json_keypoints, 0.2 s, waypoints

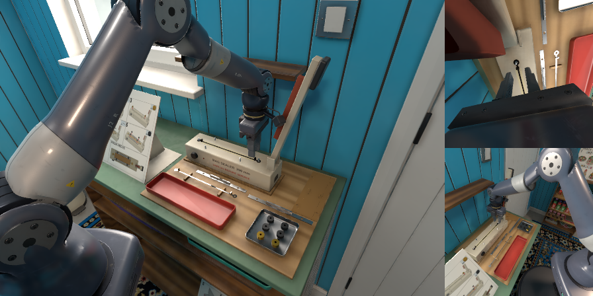R 471 -377 122, 0 0 -100, -87 49 0, 28. Base. Camera -168 -311 600, 81 4 -59, 1 -100 -6
{"arm": {"points": [471.5, -377.2, 241.8, 492.2, -388.6, 121.7, 450.2, -365.1, 121.9]}, "base": [0.0, 0.0, 0.000]}

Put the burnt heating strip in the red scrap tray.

{"arm": {"points": [472.9, -376.7, 231.8, 493.5, -389.8, 111.9, 452.9, -363.9, 111.8]}, "base": [0.2, 0.3, 0.000]}
